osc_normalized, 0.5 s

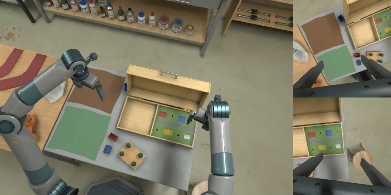R 672 -249 271, 0 0 -100, 0 -100 0, 128. L 551 298 364, 0 0 -100, 0 -100 0, 128. Base. Camera 305 -140 1265, 35 19 -92, 48 -88 0

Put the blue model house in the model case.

[-0.066, -0.013, -0.011, 0.000, 0.000, 0.000, -0.95, 0.065, 0.014, -0.083, -0.049, 0.033, 0.182, -0.94, 0.000, 0.000, 0.000]
